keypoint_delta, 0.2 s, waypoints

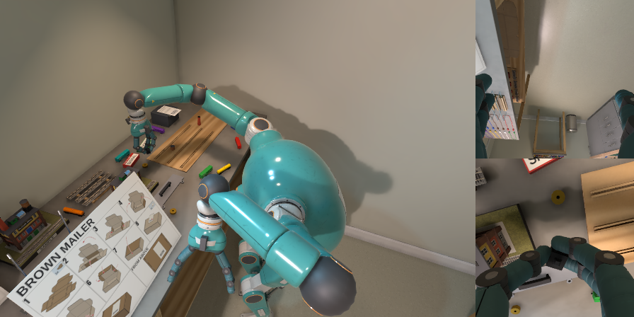R -347 729 935, 4 100 4, 53 -5 85, 4, tips 0 -12 146, 12 5 146, -12 13 146. L -47 659 333, -9 88 -47, 98 -1 -20, 126, tips 0 75 145, 12 -74 147, -12 -74 147. Base. Camera 866, 4 63 78, 100 -6 0

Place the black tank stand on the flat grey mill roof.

R486489473502500507509500489t500502499i500500500m500498499 B500500500
